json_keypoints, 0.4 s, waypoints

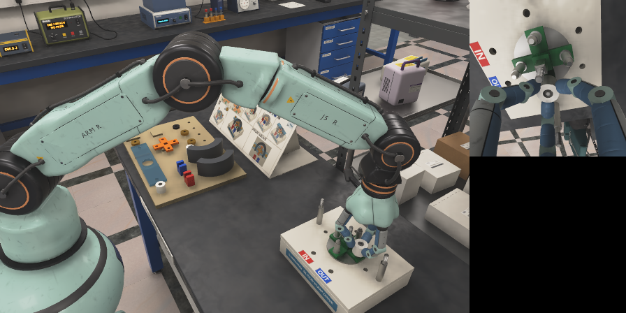R 420 -477 110, -1 2 -100, 50 -87 -2, 21, tips 0 -18 146, 17 9 146, -16 9 146. Base. Camera -112 -650 691, 58 58 -58, 70 -72 -3
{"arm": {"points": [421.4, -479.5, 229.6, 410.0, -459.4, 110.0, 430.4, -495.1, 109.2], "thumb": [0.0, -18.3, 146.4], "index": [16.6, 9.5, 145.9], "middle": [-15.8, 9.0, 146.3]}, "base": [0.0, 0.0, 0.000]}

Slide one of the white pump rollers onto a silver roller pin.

{"arm": {"points": [421.3, -479.5, 223.5, 413.6, -466.0, 103.8, 426.6, -488.7, 103.3], "thumb": [0.0, -5.9, 140.4], "index": [1.5, 1.0, 137.3], "middle": [0.0, 0.2, 136.8]}, "base": [-0.7, -0.2, 0.000]}
